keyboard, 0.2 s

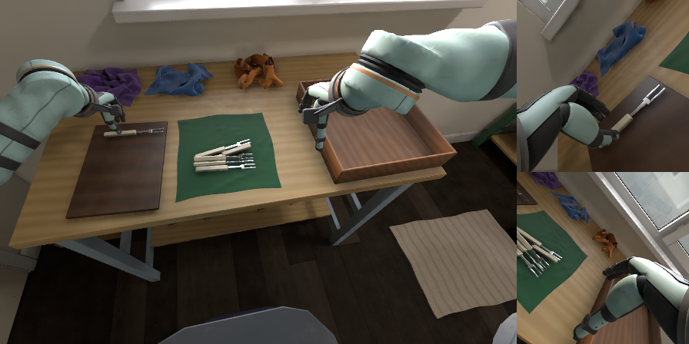R 116 318 313, 0 100 0, -18 0 98, 81, tips 13 -10 103, 18 89 104, 3 90 105. L -331 439 416, 1 100 0, 16 -1 -99, 27, tips 13 -20 105, 17 -59 106, 3 -59 105. Base. Camera 488, 4 84 54, 100 -5 0

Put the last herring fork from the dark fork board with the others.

L> a1 f4
